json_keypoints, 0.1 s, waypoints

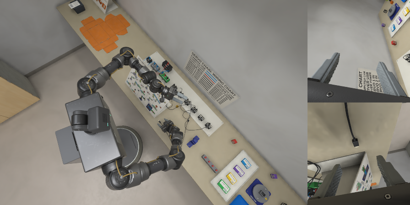R 495 -11 853, -15 65 -74, -97 -23 0, 68. L 607 6 1289, 66 -74 -13, -14 5 -99, 73. Base. Camera 222 -220 2284, 19 27 -94, 91 -41 6
{"right": {"points": [512.9, -88.5, 942.6, 537.4, -0.5, 853.2, 451.8, -20.6, 853.2]}, "left": {"points": [528.1, 94.9, 1304.7, 600.5, 8.3, 1242.9, 613.7, 3.6, 1334.4]}, "base": [0.0, 0.0, 0.000]}

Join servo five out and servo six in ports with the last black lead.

{"right": {"points": [510.5, -76.1, 927.6, 518.0, 8.2, 838.4, 465.9, -3.9, 838.6]}, "left": {"points": [528.2, 95.2, 1304.5, 600.6, 8.7, 1242.9, 613.7, 4.0, 1334.3]}, "base": [-0.2, 0.0, 0.000]}
